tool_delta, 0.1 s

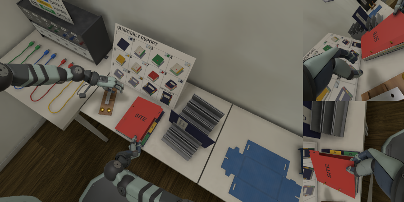R -86 785 168, 6 29 96, 43 86 -28, 2, tips 14 31 104, 19 47 106, 6 44 105, -9 36 47. L -187 744 397, 31 95 -1, -95 31 -1, 30, tips 12 -18 104, 20 -61 105, 5 -61 105, -9 -34 55. Base. Camera 841, -2 91 42, 100 2 0

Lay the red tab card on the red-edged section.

R501503485501500499517t499491500i500509499m500511500r501498505 L500500500500500500501t500500500i500500500m500500500r500500500 B500500500
